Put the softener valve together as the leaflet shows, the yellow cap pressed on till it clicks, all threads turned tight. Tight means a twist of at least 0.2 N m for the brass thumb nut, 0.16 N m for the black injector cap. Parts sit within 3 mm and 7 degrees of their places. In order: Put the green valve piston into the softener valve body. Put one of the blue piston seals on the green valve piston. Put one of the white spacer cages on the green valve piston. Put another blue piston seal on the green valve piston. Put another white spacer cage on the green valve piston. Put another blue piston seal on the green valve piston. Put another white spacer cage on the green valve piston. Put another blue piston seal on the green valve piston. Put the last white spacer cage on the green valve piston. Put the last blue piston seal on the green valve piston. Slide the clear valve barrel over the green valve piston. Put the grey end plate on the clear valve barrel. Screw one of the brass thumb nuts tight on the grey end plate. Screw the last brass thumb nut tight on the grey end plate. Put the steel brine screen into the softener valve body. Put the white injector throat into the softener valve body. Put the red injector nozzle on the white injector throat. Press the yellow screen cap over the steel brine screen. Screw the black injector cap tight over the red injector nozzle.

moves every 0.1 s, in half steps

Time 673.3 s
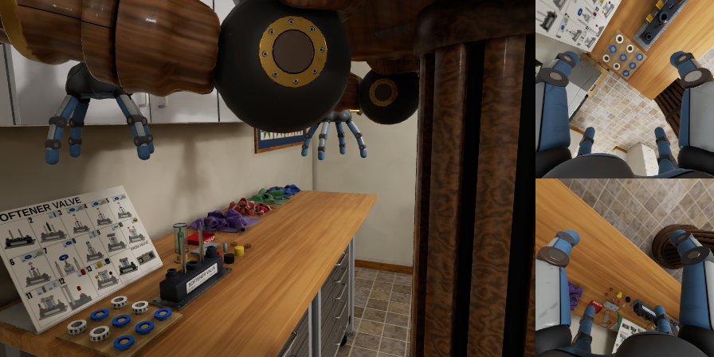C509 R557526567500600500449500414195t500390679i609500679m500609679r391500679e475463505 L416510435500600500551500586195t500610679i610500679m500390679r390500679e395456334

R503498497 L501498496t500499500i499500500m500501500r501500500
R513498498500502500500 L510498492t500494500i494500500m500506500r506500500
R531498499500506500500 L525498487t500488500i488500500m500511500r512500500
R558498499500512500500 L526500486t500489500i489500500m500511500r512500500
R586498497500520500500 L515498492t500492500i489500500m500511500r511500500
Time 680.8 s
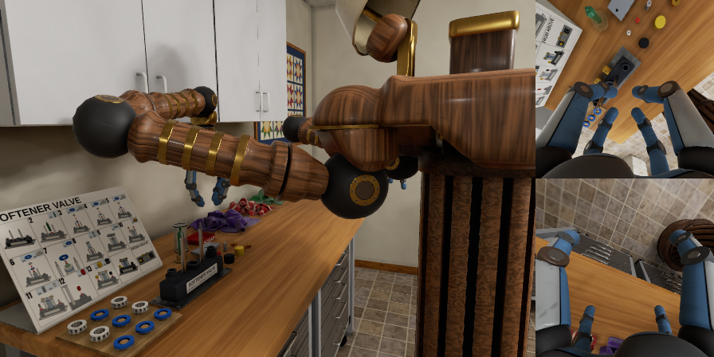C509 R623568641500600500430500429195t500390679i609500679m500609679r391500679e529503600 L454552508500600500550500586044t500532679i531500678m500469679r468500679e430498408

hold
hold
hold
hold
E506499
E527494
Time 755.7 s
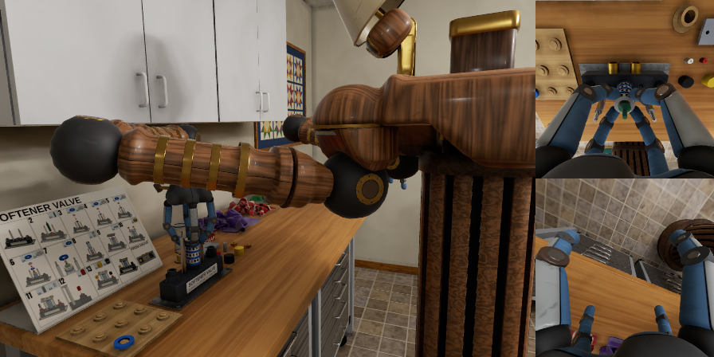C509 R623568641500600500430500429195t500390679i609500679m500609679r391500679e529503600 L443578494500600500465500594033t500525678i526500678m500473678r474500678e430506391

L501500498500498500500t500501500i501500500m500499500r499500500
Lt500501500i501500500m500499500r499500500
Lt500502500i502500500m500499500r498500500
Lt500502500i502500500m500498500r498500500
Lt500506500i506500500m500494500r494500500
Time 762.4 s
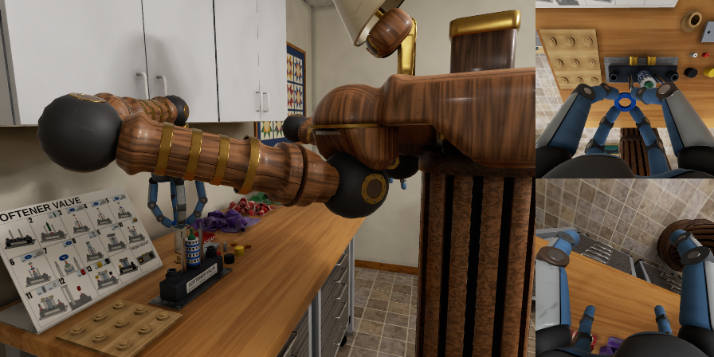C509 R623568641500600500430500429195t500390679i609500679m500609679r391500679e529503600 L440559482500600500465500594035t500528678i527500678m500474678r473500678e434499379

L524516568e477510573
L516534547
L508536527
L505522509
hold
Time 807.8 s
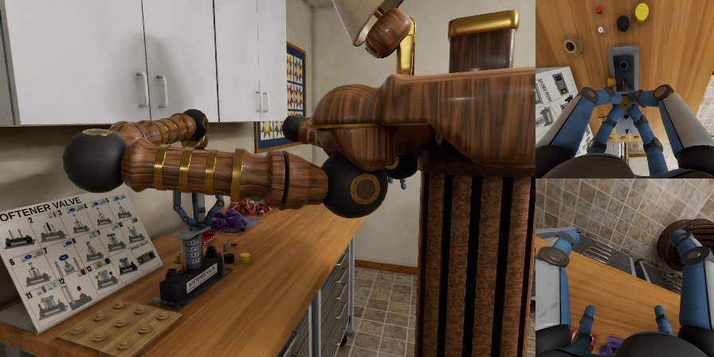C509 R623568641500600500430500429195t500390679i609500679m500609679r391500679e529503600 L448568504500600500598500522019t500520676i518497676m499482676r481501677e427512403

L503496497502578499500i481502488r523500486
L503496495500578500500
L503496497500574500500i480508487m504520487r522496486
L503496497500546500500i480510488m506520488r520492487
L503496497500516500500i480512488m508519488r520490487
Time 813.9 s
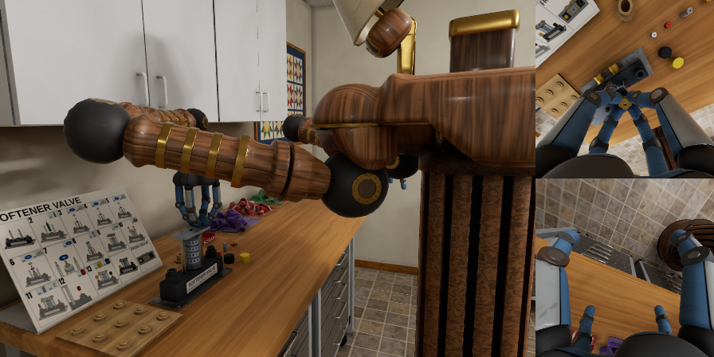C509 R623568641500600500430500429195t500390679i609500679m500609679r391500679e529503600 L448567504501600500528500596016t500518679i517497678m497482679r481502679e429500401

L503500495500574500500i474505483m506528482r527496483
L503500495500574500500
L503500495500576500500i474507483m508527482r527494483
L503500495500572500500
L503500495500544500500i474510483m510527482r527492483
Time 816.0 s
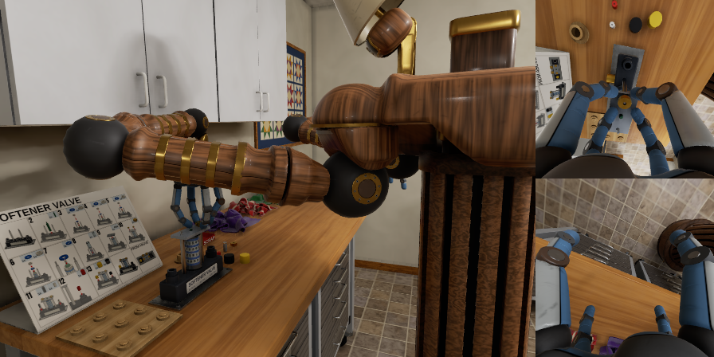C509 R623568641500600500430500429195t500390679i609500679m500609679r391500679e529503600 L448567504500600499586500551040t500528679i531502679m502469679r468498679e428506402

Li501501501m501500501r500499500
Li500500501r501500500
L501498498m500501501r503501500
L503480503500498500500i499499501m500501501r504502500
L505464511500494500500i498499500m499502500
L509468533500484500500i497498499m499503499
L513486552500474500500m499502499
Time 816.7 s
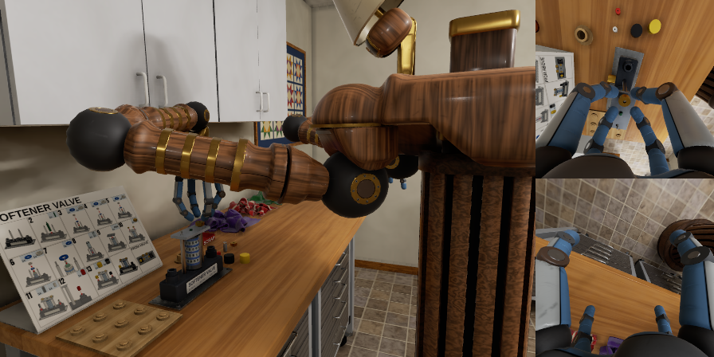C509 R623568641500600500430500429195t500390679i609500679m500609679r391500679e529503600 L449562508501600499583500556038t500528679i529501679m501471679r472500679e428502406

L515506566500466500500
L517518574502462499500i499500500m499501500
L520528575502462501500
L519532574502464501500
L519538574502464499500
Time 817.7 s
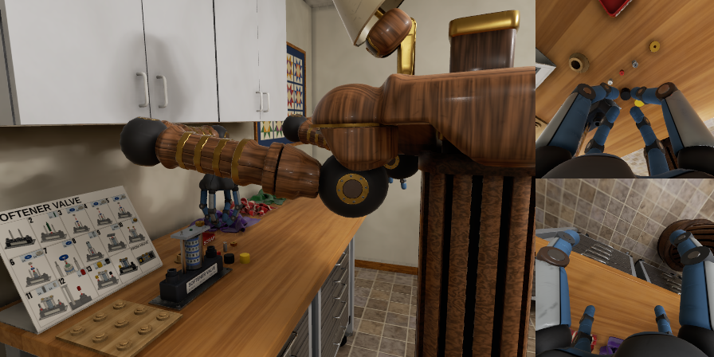C509 R623568641500600500430500429195t500390679i609500679m500609679r391500679e529503600 L458581550501600499527501596036t500528679i528500679m500472679r472500679e434507448

L519550574502464501500
L518548576502462501500
L517550574502462501500
L516548570502464501500
L515538558502472501500
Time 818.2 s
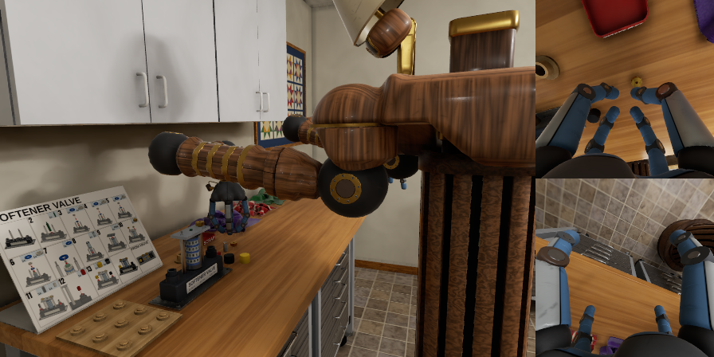C509 R623568641500600500430500429195t500390679i609500679m500609679r391500679e529503600 L463594571501600499492501600036t500528679i528500679m500472679r472500679e442515469

L512526540502480501500
L507512517502490501500
L502504501502496501500
hold
hold
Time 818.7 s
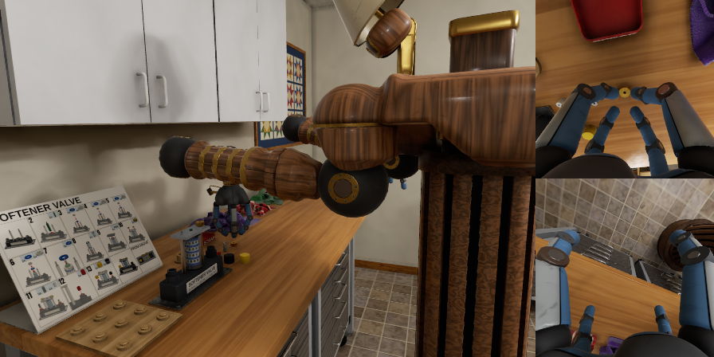C509 R623568641500600500430500429195t500390679i609500679m500609679r391500679e529503600 L465598577500600500482500598036t500528679i528500679m500472679r472500679e445517474

L501520498
L501540498t500497500i497500500m500503500r502500500
L501548498t500492500i492500500m500509500r508500500
L499540498t500495500i497500500m500503500r503500500
L501524496t500496498i493500497m500507497r507500497
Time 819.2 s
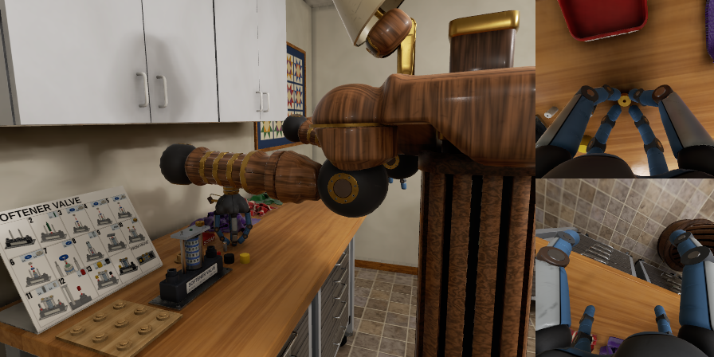C509 R623568641500600500430500429195t500390679i609500679m500609679r391500679e529503600 L465608577501600500482500598025t500522679i523500679m500478679r477500679e445522475

Lt500498500i498500500m500503500r502500500
Lt500496501i496500501m500504501r503500501
Lt500502501i502500501m500498501r502500501
Lr505500500
Lt500494497i493500496m500508496r506500497
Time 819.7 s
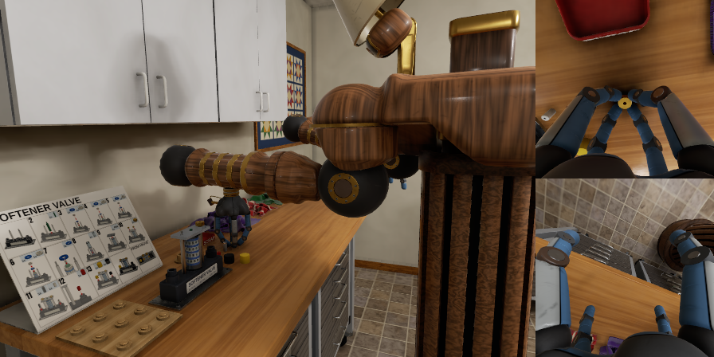C509 R623568641500600500430500429195t500390679i609500679m500609679r391500679e529503600 L465609577500600500482500598024t500522679i522500679m500479679r480500679e445523474

Lt500488495i485500493m500515493r512500493
Lt500488495i483500492m500516492r512500492
L500486494m501515492r513500492
L499464490500498500500m501516492
L494446471500490500500
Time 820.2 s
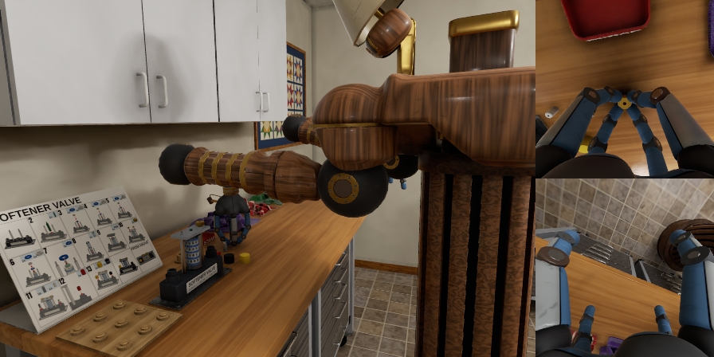C509 R623568641500600500430500429195t500390679i609500679m500609679r391500679e529503600 L464607576500600500482500598018t500519678i520499678m499481678r482500678e444521473

L487438441500478500500t500489494i484501491r513499492
L479434419500470500500i483501491m502517491r514499492
L476436409500468500500t500487493i481501490m502519490r516499491
L475440407499466498500m502519489
L477440407499466498500
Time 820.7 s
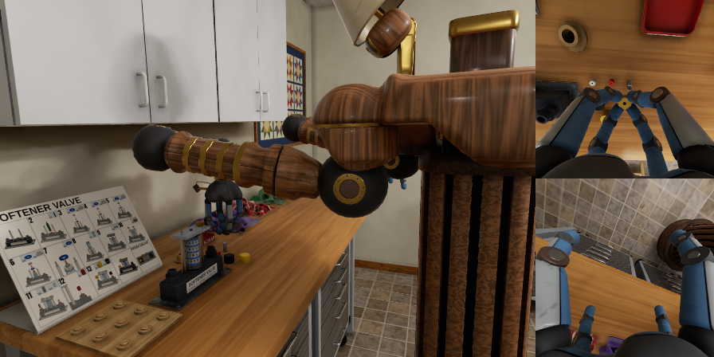C509 R623568641500600500430500429195t500390679i609500679m500609679r391500679e529503600 L459589556500600501456499590017t500519678i519500679m499482678r482501677e435509453

L478440409498466499500i481501489
L478438409498466499500
L475440407498466499500
L475440407499466498500e491468413
L477440407499466498500e496470414
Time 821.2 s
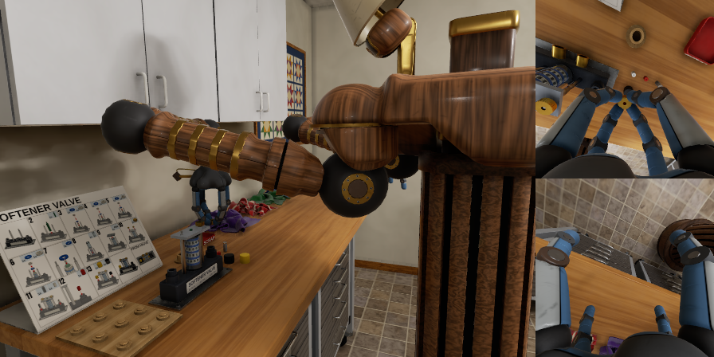C509 R623568641500600500430500429195t500390679i609500679m500609679r391500679e529503600 L452573531499600501430499571017t500519679i519500679m499482678r482501677e431497428

L477440407498466499500r515498492
L477440407498466499500
L475440407498464499500
L475444407498464499500e508490414
L475450405499464498500e504514413
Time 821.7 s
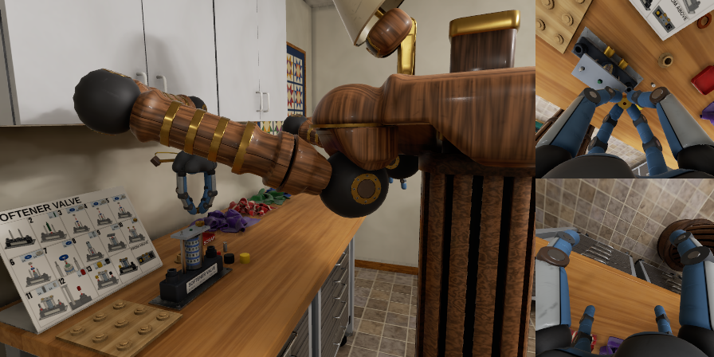C509 R623568641500600500430500429195t500390679i609500679m500609679r391500679e529503600 L445557507499600501410499545017t500519679i519500678m499482678r482500678e433488402

L474476403499466498500e508514412
L475512405498466499500e513510415
L482536422498472499500e510518433
L487544450498482501500
L495534474500490500500
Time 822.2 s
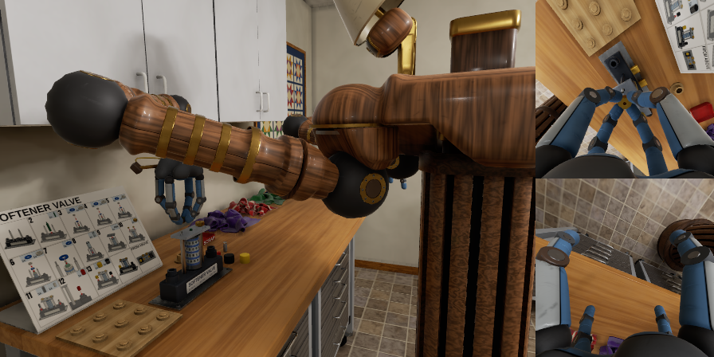C509 R623567640500600500430500429195t500390679i609500679m500609679r391500679e529503600 L439561485500600501402500519017t500519679i519500678m499482678r482500678e436492381

L499516490500496500500
Lt499487492i481502489
hold
hold
L501500498
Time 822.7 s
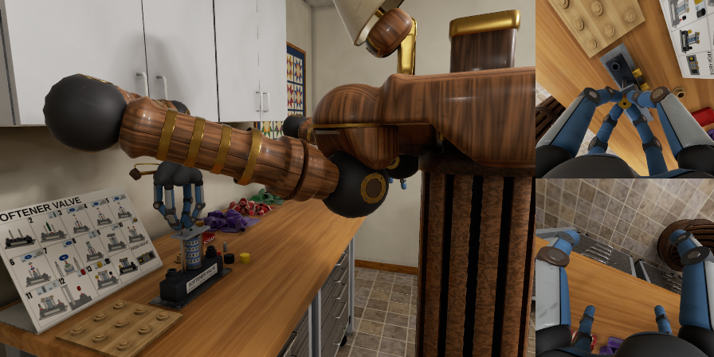C509 R623568641500600500430500429195t500390679i609500679m500609679r391500679e529503600 L439563484500600501401500517017t500519678i519500678m499482678r482500678e436493379

L501506498
L504508499t499487493r514498492
L504510499
L502510499
L501510498
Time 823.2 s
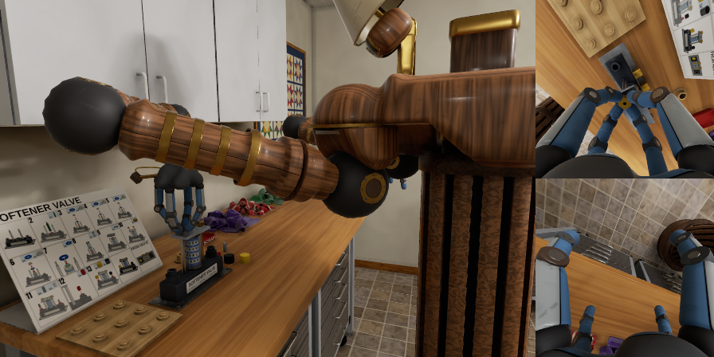C509 R623568641500600500430500429195t500390679i609500679m500609679r391500679e529503600 L439565485500600500401500517017t500519678i519500678m499482678r482500678e435494380

L501508498
hold
hold
L501500498500538500500t499485491i479502487m502521487r516498491
L501500498500576500500t499484491i477502486m502523486r517498490
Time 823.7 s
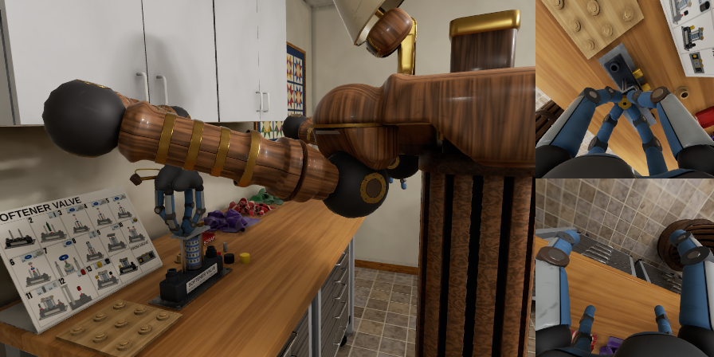C509 R623568641500600500430500429195t500390679i609500679m500609679r391500679e529503600 L439566485500600500404500528017t500519678i519500678m499482678r482500678e435496380

L501500498500590500500t499484491r518498490
L501500498500592500500t499488493i483501490m502518490r514498493
L501500498500592500500t500496498i494500497m501506497r505499498
L502502499500586500500t500501500i501500500m500499500r499500500
L501502498500554500500t500501500m500499500
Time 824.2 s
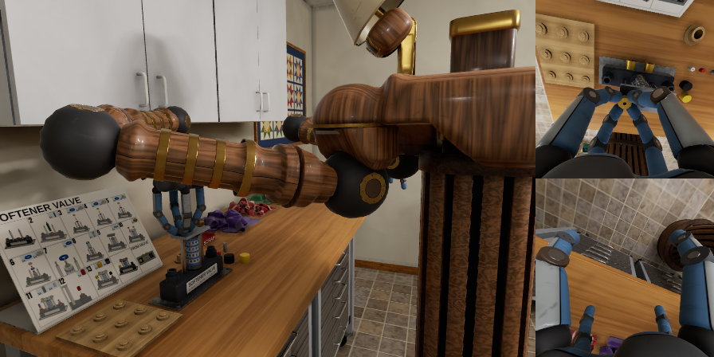C509 R623568641500600500430500429195t500390679i609500679m500609679r391500679e529503600 L439566485500600500458500591019t500520678i520499679m499481679r481500678e433504381

L505500494t500502500i501501500m500499500r498500500e496518501
L516500475t500502500i502501500m500498500r498500500e504510478
L528498461t500505500i505500500m501494500r495500500e509504468
L536498487500500500500t500502498i505500499r495500500
L530502525i504500500r495500501
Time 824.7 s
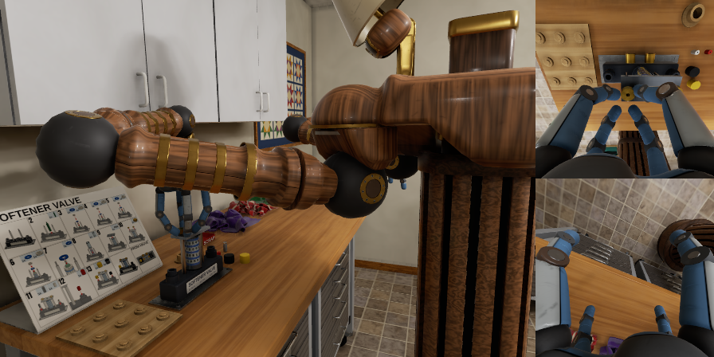C509 R623568641500600500430500429195t500390679i609500679m500609679r391500679e529503600 L444566482500600501466499594036t500532681i525500678m499476679r476500678e433505377

L501500548t500495497m500498500
L475500551
L454500534t500499501i493508499
L446500509i489509497
L453498474i495504499
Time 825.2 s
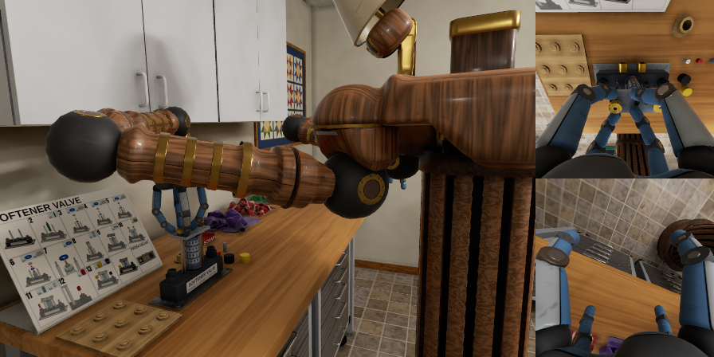C509 R623568641500600500430500429195t500390679i609500679m500609679r391500679e529503600 L437566490501600500466501594042t500527679i527498679m488465681r473500679e431505386

L465500450i499503500m510509498
L490502443i501501500m511513496
L521500444m505506498r503496499
L547502461m502501500r508489498
L556500486m501499501r513488496
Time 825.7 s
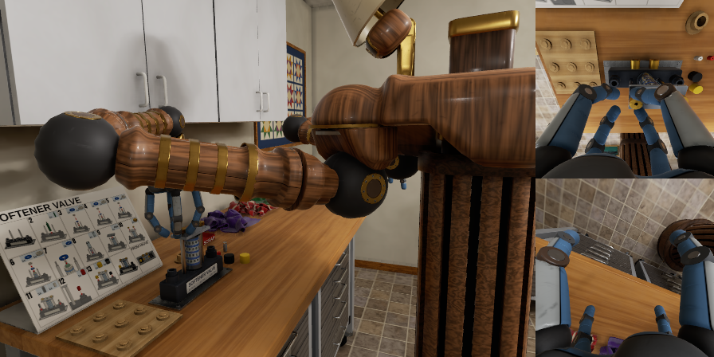C509 R623568641500600500430500429195t500390679i609500679m500609679r391500679e529503600 L437566479500600501465499594036t500531681i526500679m501475678r469502680e434505374

L554500520r506496497
L543500542t500487495r501500499
L511498551t500487495r498501501
L479498550t500496498
L456502534t500501501i491511498
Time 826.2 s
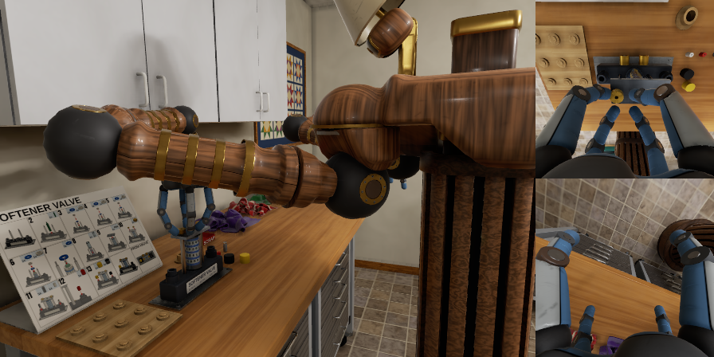C509 R623567640500600500430500428195t500390679i609500679m500609679r391500679e529503600 L442566488500600500465500594030t500524678i536491681m501474679r474500679e432503385

L446502509i488511496
L451500475t500502501i495503498
L463500450i499500500m508510497e509518452
L491500440i501499501m509514495
L523500443m504505497r504497498
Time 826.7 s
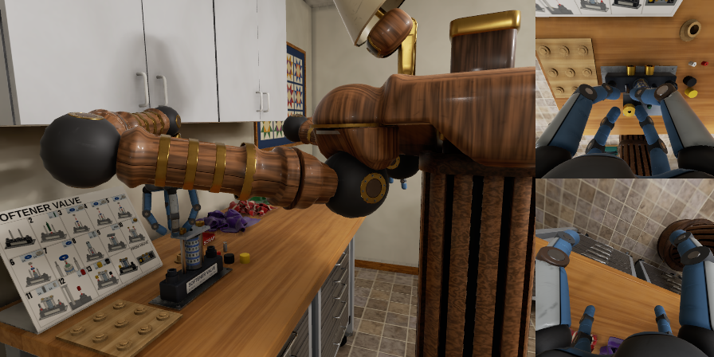C509 R624568641500600500430500429195t500390679i609500679m500609679r391500679e529503600 L433566485501600501466500594035t500526679i526501679m498472680r467506681e433506378

L547502461i501499500m502500500r509489497
L557500488r513489496
L554500522r505497498
L543500542t500487495r501500500
L508498550t500488495m500499500r499501500
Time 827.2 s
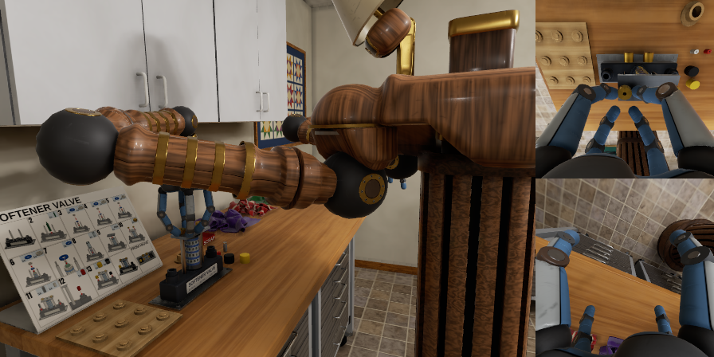C509 R623568641500600500430500429195t500390679i609500679m500609679r391500679e529503600 L444567483500600500465499594035t500528679i531496680m500474679r475499678e433504380

L477498550t500497499
L456502534t500501500i491508497
L446502507t500502501i488508496
L451500475i495504499m504504499r499501501
L465500450i500502500m509510497
